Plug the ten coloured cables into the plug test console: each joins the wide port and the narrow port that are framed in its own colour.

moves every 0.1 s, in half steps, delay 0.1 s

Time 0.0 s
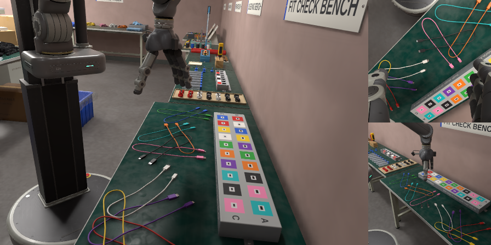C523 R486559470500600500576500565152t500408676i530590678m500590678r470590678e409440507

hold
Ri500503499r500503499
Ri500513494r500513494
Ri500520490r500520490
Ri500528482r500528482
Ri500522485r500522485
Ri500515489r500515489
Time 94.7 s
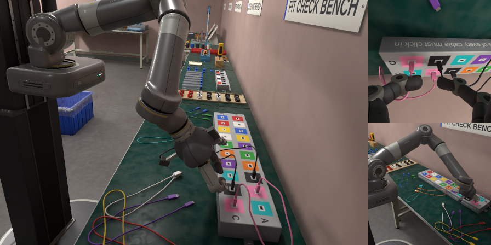C523 R531601402561578515497483599023t500476657i530625657m500522660r470624657e488495476

R453454476527508517500
R453472529542514528500
R462488568544514534500t500501500
R469502588540514536500e493480514
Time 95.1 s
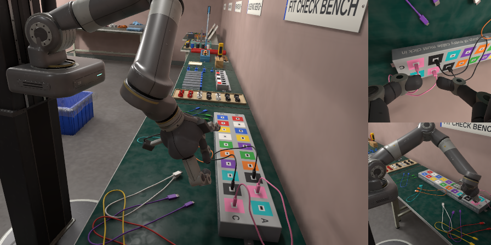C523 R520592400551581529509461592023t500476658i530625657m500522660r470624657e483487465

R473512600538512536500e499488528
R476518605534512536500e499492528
R480522607532512536500e500494532
R480524609530510534500e502498532
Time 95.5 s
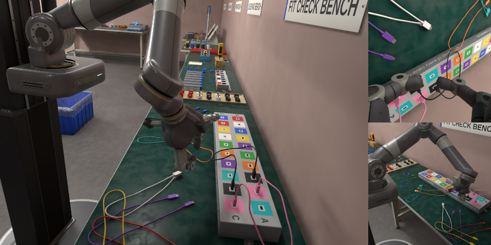C523 R514595422533582547531444577022t500476658i530625657m500522660r470624657e482483470

R482526609526510535500e504500534
R482528609524510535500e504504534
R482528609522508535500e504506534
R484528607520508535500e506512532
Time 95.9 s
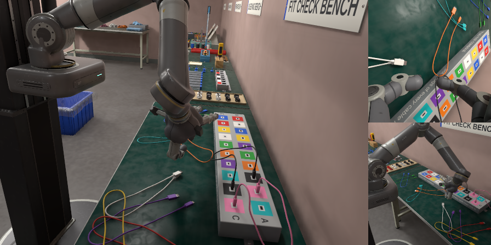C523 R509600447516578560553442562022t500476658i530625657m500522660r470624657e483482478

R484530607518508535500
R484530607518508537500
R484530607516506537500
R486530607514506537500e508524530
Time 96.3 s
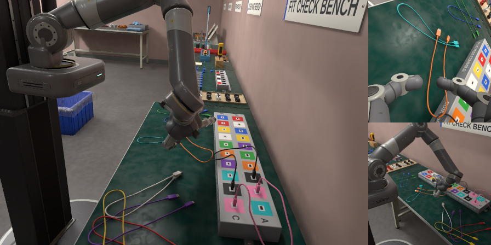C523 R505607471499571570572452550022t500476658i530625657m500522660r470624657e484485485

R486532607514506537500e510528530
R486532605512506539500e511532523
R487532597510504538500e511534519
R489534587510504534500e511538515
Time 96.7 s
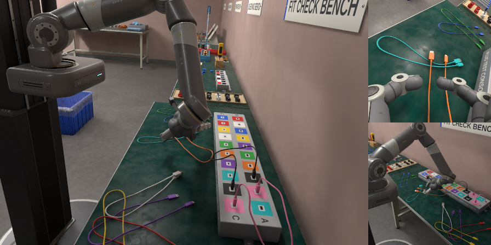C523 R502614495482561577586471543022t500476658i530625657m500522660r470624657e486490492

R491534565505504524500
R492530542503502512500
R495518520
hold
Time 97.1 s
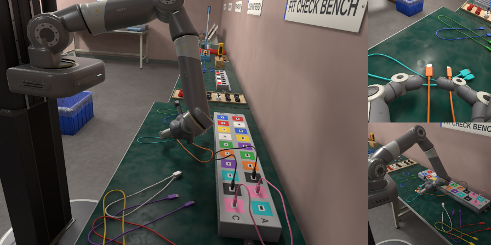C523 R499621508474555579590484541022t500476658i530625657m500522660r470624657e488498495

hold
hold
hold
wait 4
R499504510
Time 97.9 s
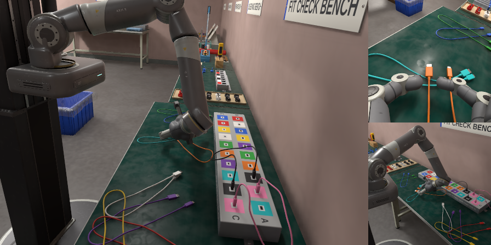C523 R499621508475555579590483540022t500476658i530625657m500522660r470624657e488498495

R495512522
R493518528502502502500
R495518524
R497520514502502500500
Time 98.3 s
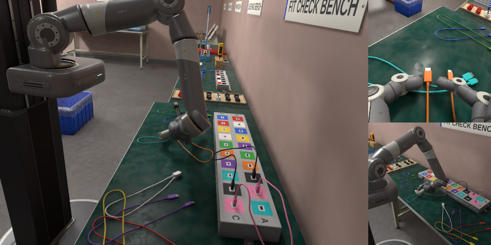C523 R498624513475554580590484539022t500476658i530625657m500522660r470624657e488500497

R498518508
R500516502
R500512500
hold
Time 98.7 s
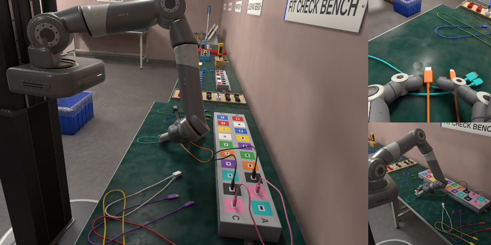C523 R498627515475554581591483539022t500477658i530625657m500522660r470624657e489503497

Rt500504500m500496500
R500504500500500500500
Rt500504500m500496500
Rt500504500m500496500
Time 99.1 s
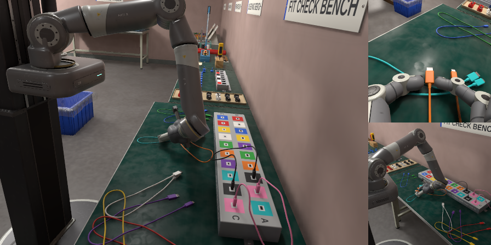C523 R498628514475554580591484539017t500479658i530625657m500519660r470624657e489503497

Rt500499500m500496500
Rm500495500
Rt500501500m500499500
Rt500503499i500498502m500497498r500497502
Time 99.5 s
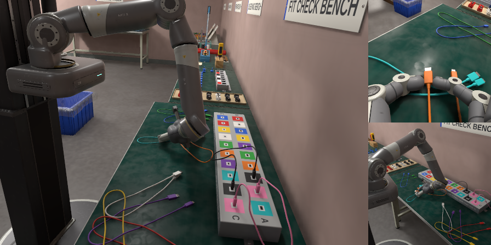C523 R498628514475554580591484539013t500478657i530625657m500515660r470624657e489503497

Rt500506499i500494505m500494497r500493506
Rt500506498i500491508m500493497r500493506
Ri500492507r500492506
Rt500506498i500492506r500492506
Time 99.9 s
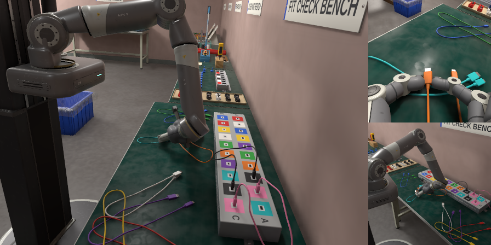C523 R498628514475554580591484539011t500479658i530619662m500514659r470619662e489503497

Ri500492506r500492506
Ri500493505m500494497r500492506
hold
Rr500492505
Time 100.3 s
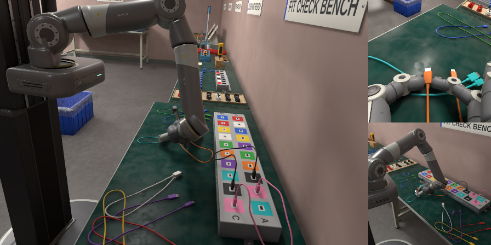C523 R498628514476554581591483539011t500479658i530607671m500513659r470615665e489503497

Rt500507497i500502499r500494504
Rt500504498i500505496m500497498r500497502
Rt500500499i500513490m500503500r500505496
Rt500497500i500510492m500508501r500510492
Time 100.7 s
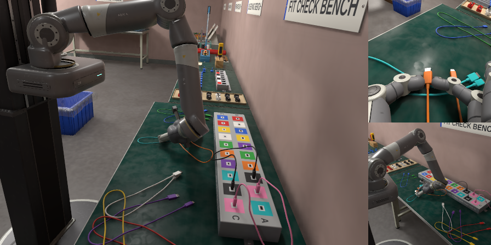C523 R498628514476554581591483539011t500479658i530609670m500514659r470615665e489503497

Rt500496500i500512491m500508501r500509493
R502502500i500509493r500508493
Rt500496501r500503497
hold
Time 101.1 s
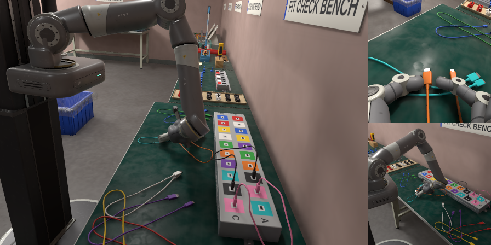C523 R498628515475554581591484539020t500478657i530623658m500521660r470624657e489503497

Rt500496502r500503498
Rr500503497
R500500498
Rt500496502r500501499
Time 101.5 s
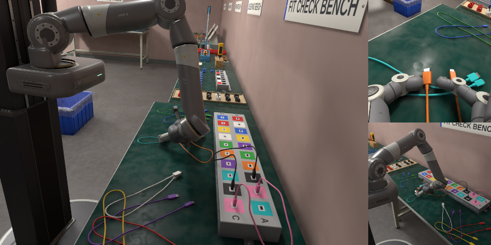C523 R498628515475554581591484539022t500477657i530623658m500522660r470624657e489503497

R500496496
R501486486
R507476476t500499501
R509472474t500502500
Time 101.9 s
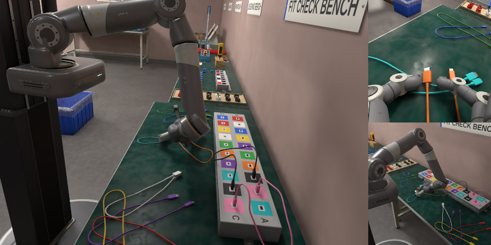C523 R499625513475554581591483539024t500474659i530623658m500522660r470625657e489502496

R507474476t500502499e498486492
R503484486t500502499
hold
hold
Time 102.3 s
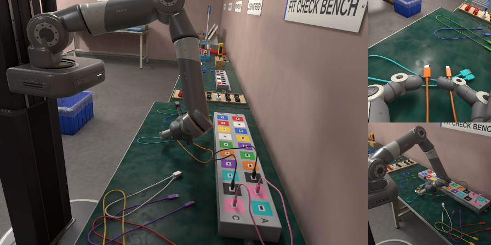C523 R500621508475554581591483539023t500475658i530623658m500522660r470625657e488499494

R497506510
R493512520
R491518522498500500500
R491520519
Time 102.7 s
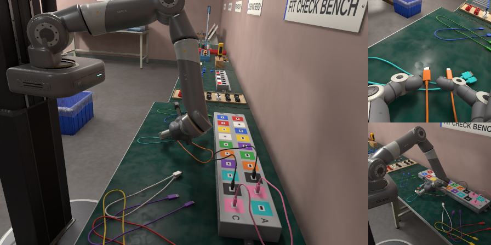C523 R499623511475554581591484539023t500476658i530623658m500522660r470625657e488500495

R495518512498500500500
R498518506
R500514502i500502498
R500510500
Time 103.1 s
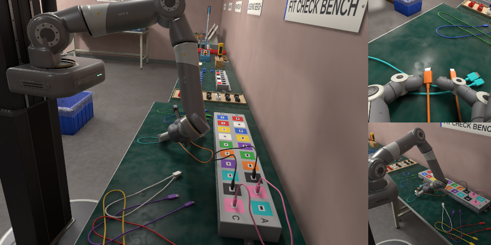C523 R498627514475555580591484539023t500476658i530623658m500522660r470625657e488502498

R500506500
hold
hold
Rt500504501i500502498m500495500
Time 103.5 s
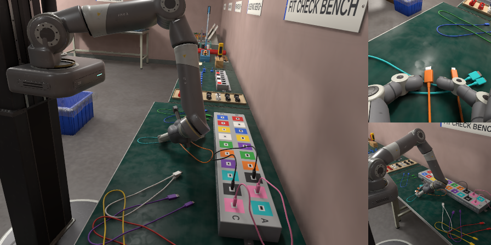C523 R498628514475555580591485539022t500476657i530623659m500522660r470625657e489503498

hold
Rt500505500m500495499
Rt500505500m500494500
Rt500501500m500495500
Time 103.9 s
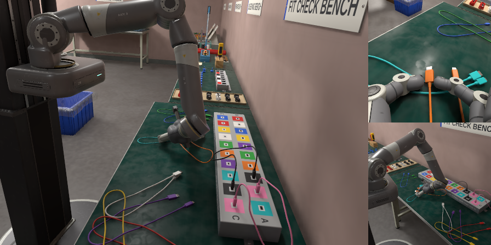C523 R498628513475555579591485539015t500478658i530622659m500517660r470625657e489503498

Rt500499499m500495500
Rt500502498i500502498m500497498r500499501
Rt500505498i500499501m500495497r500494505
Rt500507498i500495504m500493496r500493506
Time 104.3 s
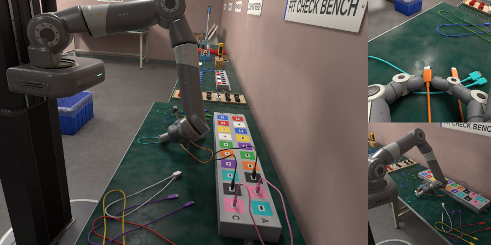C523 R498628514475555580591485539011t500478658i530622660m500513660r470625657e489503498

Ri500492507r500493506
Rt500507497i500491507r500492506
Ri500492506r500492506
Ri500494504r500492506
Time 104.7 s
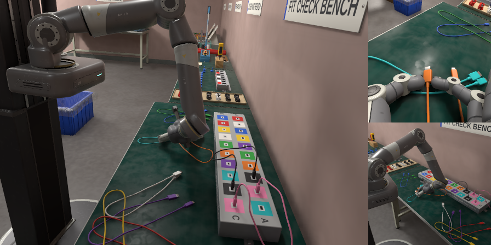C523 R498628514475555580591484539011t500479658i530613667m500513660r470619662e489503498

Ri500497502r500492506
hold
R500498502t500508496i500503498m500490495r500492506
R502476498t500513493i500505497m500483490
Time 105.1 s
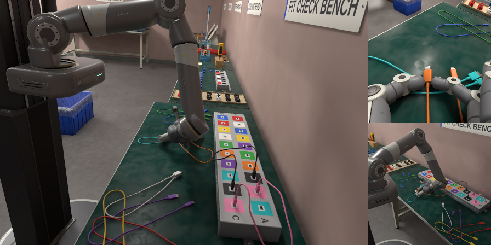C523 R498628514476555580591484539011t500479658i530606672m500513660r470617664e489503498

R506448492498500498500t500518490i500504497m500476484r500492505
R519428475489500485500t500517490i500502499m500477485r500492505e473428521
R530420458480500471500t500514492i500499500m500480488r500492505e458410538
R537426446472498461500t500513493i500496503m500483490r500492505e447406549
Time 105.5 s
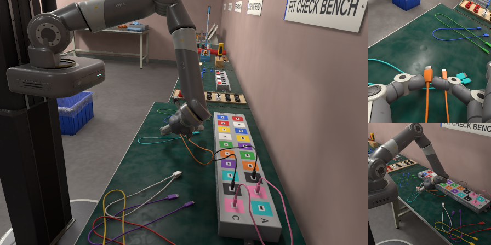C523 R501616510481562577589478540010t500480659i530609669m500514660r470607670e485493500

R543436438464498458500t500514491m500480488r500493504e441418555
R549444433462496456500t500516490i500496502m500478486e441434559
R550448431460494456500t500517489i500501499m500476484
R552454431456494458500t500518489m500475483
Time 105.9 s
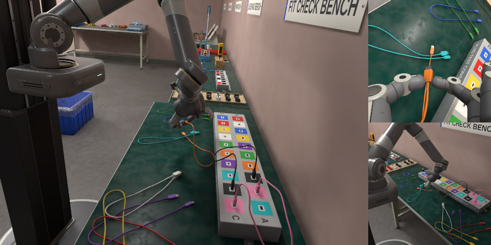C523 R512602495504582557578462549010t500480659i530603673m500514660r470599675e473475511

R554458429454494460500r500498500
R556462429452492464500e458496568
R558466429450492467500e464514574
R560470429448492467500r500498501e472528574
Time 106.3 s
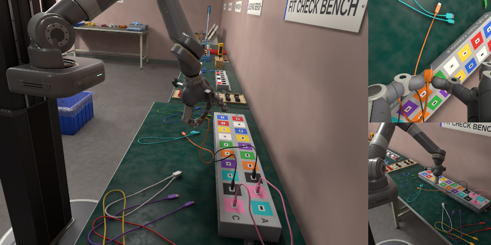C523 R524593479527592527564462567010t500480659i530603674m500514660r470597675e462469523

R564474428448494469500e482544571
R568484428446494473500e494566566
R574498430447494477500e505586562
R581518434455496480500e526602541
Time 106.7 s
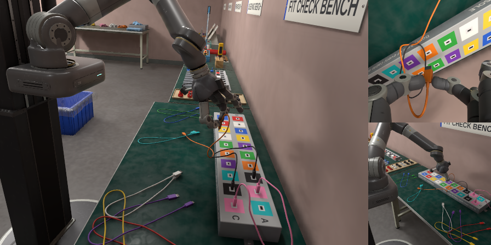C523 R541588460548587490552481583010t500480659i530603674m500514660r470595676e460483540

R585542437465496486500e543610518
R577566448479498491500e552600491
R564582463e553584473
R547576475e541568474
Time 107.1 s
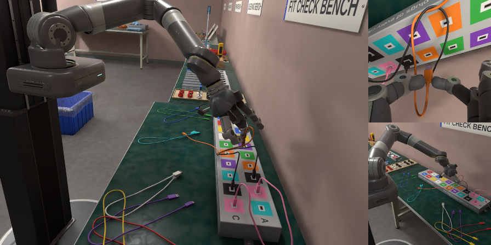C523 R558600448554581477550491586010t500480659i530603673m500514660r470595676e470503539

R533560486
R516536493
R504514498
Rm500476485r500499500
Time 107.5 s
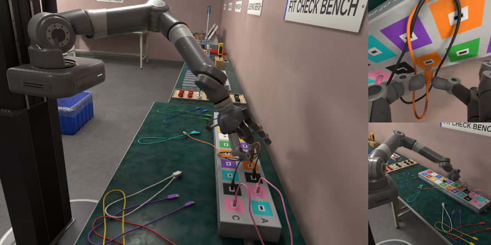C523 R563608446554581477550491586010t500480659i530603673m500514660r470595676e474509536

Rt500514492i500503498m500480489r500497501
Rt500511494m500486493r500495502
Rt500510494r500498501
Ri500505497r500501500
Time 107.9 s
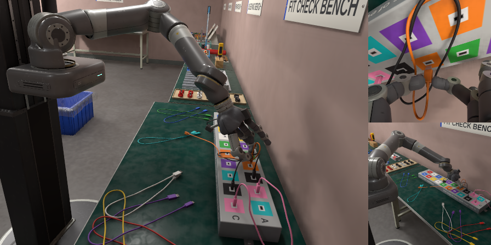C523 R563608447554581477550491586010t500480659i530602674m500514661r470592677e474510536

hold
hold
R500502500498500498500
R500506500496500494500
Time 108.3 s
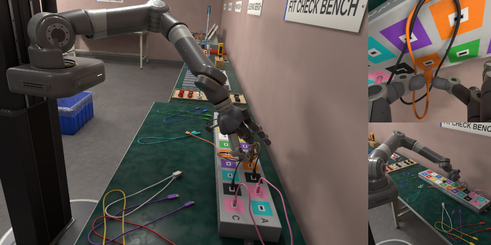C523 R563608446554581477550491586010t500480659i530607671m500514661r470594677e474510536

R500508500
R500506498498500498500
R500506498
R498506500
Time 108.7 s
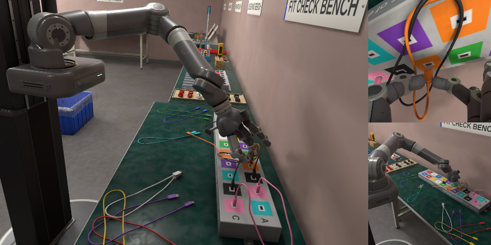C523 R563610446556579475549492587010t500480659i530607671m500514661r470594677e474512537

R500506500
R500504500
R500504500
Rt500511494m500485492r500501499
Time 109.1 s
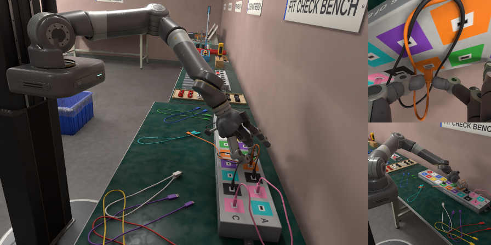C523 R563611447557579475549492587010t500480659i530607671m500514661r470594677e474513537

Rt500513493m500482490
Rt500514492m500480488
Rt500516490i500501499m500477485
Rt500517490m500476485
R500506500
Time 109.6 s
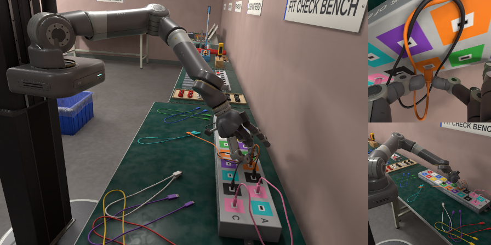C523 R563611447557579475549492587010t500480659i530606671m500514661r470594676e474513537

R502508502t500516490m500477486
R502510502m500478486
R500512502
R500512502t500515491m500478487
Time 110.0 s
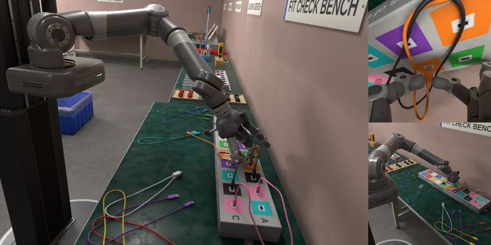C523 R563611447557578475550492586010t500480659i530603673m500514660r470595676e474514537

Rm500479487
R502512502m500479488
hold
hold
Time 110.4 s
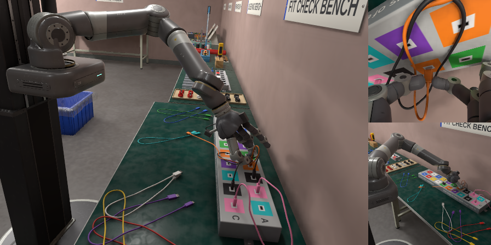C523 R563612447557578475550492586010t500480659i530603673m500514660r470595676e474514537

R500514502t500517490m500476485r500501500
R500518502500498498500t500523484m500467476
R500522504504494496500t500524483m500466474
R500522504510490493500
R500524506512488493500r500499500
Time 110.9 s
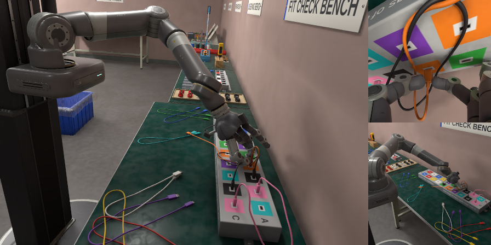C523 R563612446559577476548490587010t500480659i530604673m500514660r470596676e474515537

R502528508510490493500e511522487
R505530510506492498500
R505530510504494500500
hold
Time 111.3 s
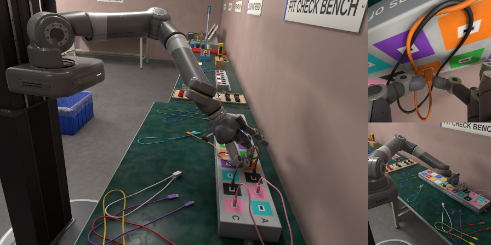C523 R563613446564575484542483589011t500482657i530604673m500516662r470595676e476517535

R505526510504498502500
R503518510
R503510510t500523487m500463472
R503508510
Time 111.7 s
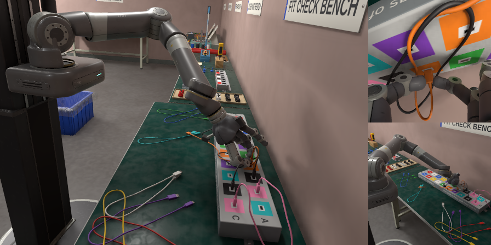C523 R563613446565575485541482589010t500482657i530604673m500516662r470595676e476517534

hold
hold
R502506506t500523485i500506496
R502504504t500517490i500510493m500472479r500508497
R502502502t500505496i500517487m500490491r500520489
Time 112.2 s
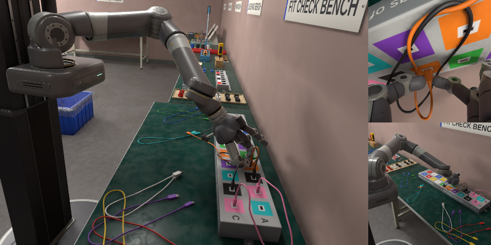C523 R563613447564575486541482589010t500482658i530604673m500515663r470595676e476516534

R498498500t500496500i500515489m500505497r500523486
R482484505t500494500m500507497r500518488
R460464508t500494500i500506495m500508498r500514489
R436442509t500496500i500505496m500505500e471452528
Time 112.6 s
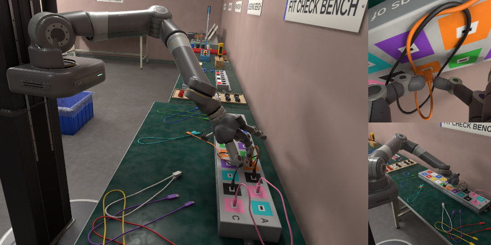C523 R561612447564575486541482590014t500480658i530617664m500517659r470616664e476514534

R419434512500500502500i500505496m500501501e460442536
R407438523502500508500i500508493e452430537
R402448537505502518500i500505495e444430537
R411470551508502532500e442464547
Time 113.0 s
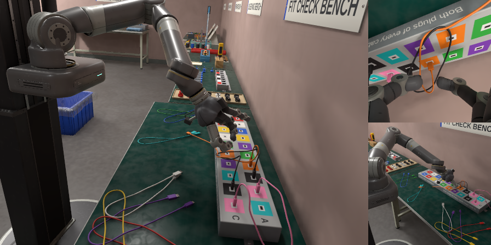C523 R541597452561578487541482589023t500476657i530623658m500522660r470624657e464497544

R421488560508502544500e448484543
R431504564511502552500t500501500e463476524
R439510565511504554500e478472505
R445516567511504557500e494480496
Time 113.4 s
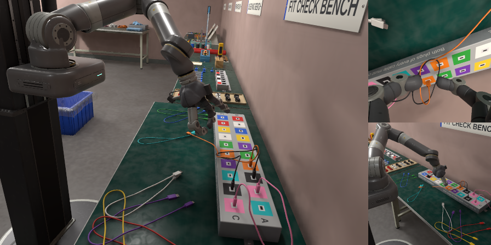C523 R523595465533594493547490588022t500476657i530624657m500522660r470625657e455492550

R448522571511504561500e511492485
R452526571513504565500e529502474
R456530568513504565500
R461534564511502563500
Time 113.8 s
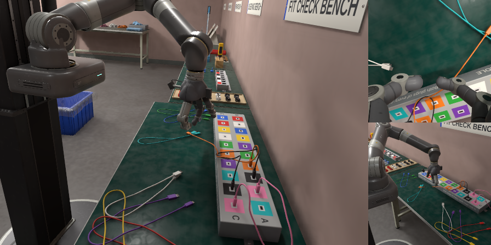C523 R512600480494600500551503586022t500476657i530624657m500522660r470625657e457492548

R467536560511502561500
R474538545509504550500
R484540529506502532500
R489532517505502516500
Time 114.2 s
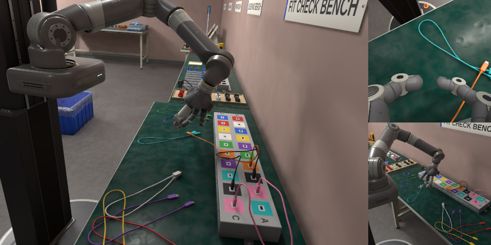C523 R504607492453588507548519586022t500476657i530625657m500522660r470625657e468497539

hold
hold
hold
R500502500
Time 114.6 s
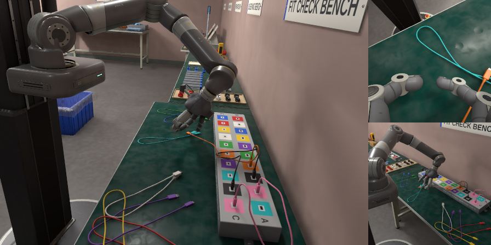C523 R502611495447584509547521586022t500476657i530625657m500522660r470625657e471500537

R500510500502498500500
R500520500
R502528500
R500530500
